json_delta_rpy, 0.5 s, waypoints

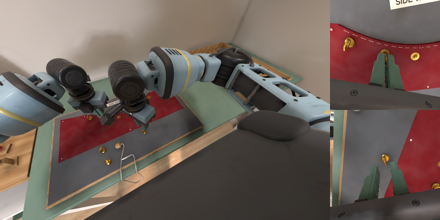R 429 -53 76, -1 -1 -100, 87 49 -1, 21. L 572 85 51, 1 0 -100, -39 -92 0, 4. Base. Camera 208 -34 448, 53 -28 -80, -46 -89 0

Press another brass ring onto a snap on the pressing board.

{"right": {"position": {"x": 0.0, "y": 0.1, "z": 0.0}}, "left": {"position": {"x": 0.0, "y": 0.1, "z": -22.2}, "grip": 0.00}, "base": {"forward": 0.0, "left": 0.1, "turn_left": 0.0}}
